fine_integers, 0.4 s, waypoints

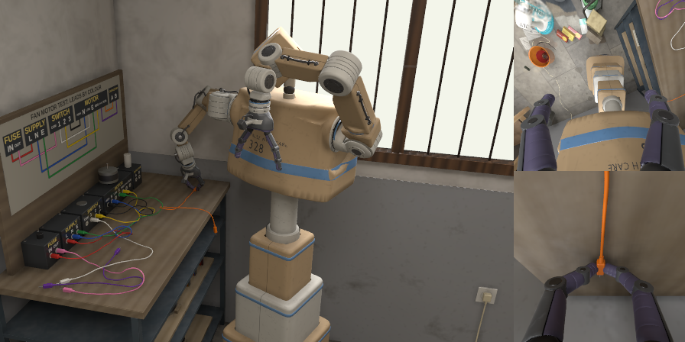R -160 -587 16, -41 -12 -91, 31 -95 -1, 5, tips 0 -9 145, 0 13 146. L 275 69 452, 0 0 -100, 0 -100 0, 126, tips 0 75 146, 0 -74 147. Base. Camera 1382 856 981, -75 -54 -38, -59 81 3
-16033,-58683,1573,29729,4682,-6650,527,0,-928,14540,0,1259,14596,27483,6875,45201,-31397,-18,44,12610,0,7456,14601,0,-7403,14656,0,0,0

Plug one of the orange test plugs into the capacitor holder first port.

-15955,-58812,1497,29677,4638,-6569,0,0,2243,12326,0,-3251,11266,27482,6901,45215,-31398,-17,47,12610,0,7456,14601,0,-7403,14656,-8,-5,0
